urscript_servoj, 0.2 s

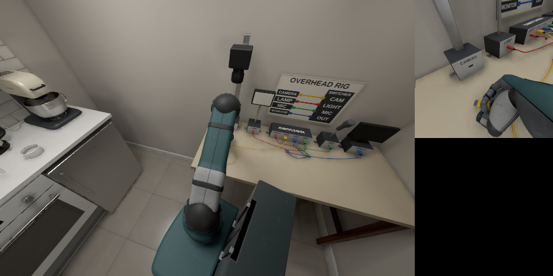R joints 75 48 109 -18 75, 254 -575 871, 67 -24 -71, -60 -74 -32, 0, tips 17 40 105, 20 50 106, 6 44 67. Torso joints 677. Base. Head -59 47. Camera -19 105 1629, 36 -59 -73, -86 -52 0
servoj([1.3063, 0.8438, 1.9024, -0.3172, 1.3038])
rq_move(255)
set_thumb([0.017, 0.040, 0.105])
set_index([0.020, 0.050, 0.106])
set_middle([0.006, 0.044, 0.067])
set_torso([0.677])
set_base([0.000, 0.000, 0.0000])
set_head([-1.0270, 0.8138])

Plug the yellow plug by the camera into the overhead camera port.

servoj([1.3064, 0.8675, 1.9324, -0.4620, 1.2088])
rq_move(254)
set_thumb([0.021, 0.058, 0.094])
set_index([0.023, 0.035, 0.095])
set_middle([0.006, 0.044, 0.064])
set_base([0.000, 0.000, -0.0001])
